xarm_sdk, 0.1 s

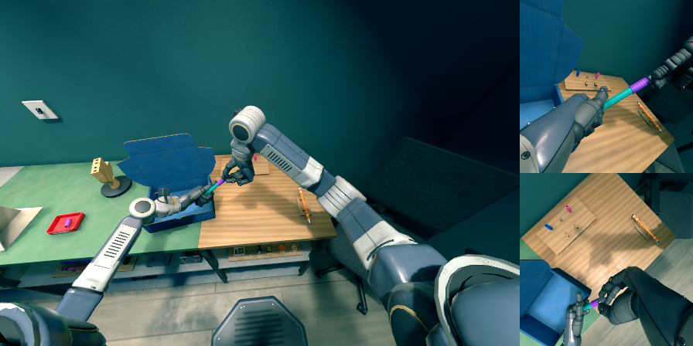R 498 69 1040, 0 73 -68, 19 -67 -72, 4, tips 15 36 124, 24 58 126, 6 52 125, -10 43 56, -22 42 51. L 479 121 919, -19 -86 -48, -98 18 7, 0, tips 54 -100 78, 23 -47 58, 5 -44 54, -12 -42 50, -28 -40 53. Base. Head -5 48. Camera 113 -5 1482, 67 -6 -74, -9 -100 0
right.set_servo_cartesian([497.8, 69.0, 1039.5, -133.3, -8.1, 7.3])
right.set_gripper_position(40)
right.move_thumb(14.8, 35.6, 124.0)
right.move_index(23.8, 58.3, 125.9)
right.move_middle(5.8, 51.9, 124.8)
right.move_ring(-10.0, 42.8, 55.8)
right.move_little(-22.0, 42.0, 50.7)
left.set_servo_cartesian([478.7, 121.3, 919.2, 172.2, -60.9, -93.4])
left.set_gripper_position(0)
left.move_thumb(53.6, -100.2, 77.9)
left.move_index(22.9, -46.9, 58.3)
left.move_middle(5.4, -44.1, 54.0)
left.move_ring(-12.1, -41.9, 50.0)
left.move_little(-28.4, -39.7, 52.6)
base.move(0.0, 0.0, 0.0)
head.move(-5.0, 48.0)

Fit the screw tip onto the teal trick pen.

right.set_servo_cartesian([496.5, 70.4, 1038.7, -133.1, -5.5, 6.4])
right.set_gripper_position(0)
right.move_thumb(18.5, 47.3, 121.1)
right.move_index(21.8, 47.9, 121.9)
right.move_middle(6.6, 50.8, 124.4)
right.move_ring(-10.2, 43.1, 55.7)
right.move_little(-21.3, 41.2, 51.2)
left.set_servo_cartesian([478.7, 120.9, 919.2, 172.4, -60.6, -93.6])
left.move_thumb(53.6, -100.2, 78.0)
left.move_index(22.9, -47.2, 54.8)
left.move_middle(5.4, -46.1, 52.4)
left.move_ring(-13.0, -42.9, 45.8)
left.move_little(-28.4, -39.8, 47.4)
base.move(0.1, 0.1, 0.0)
head.move(-5.0, 47.9)
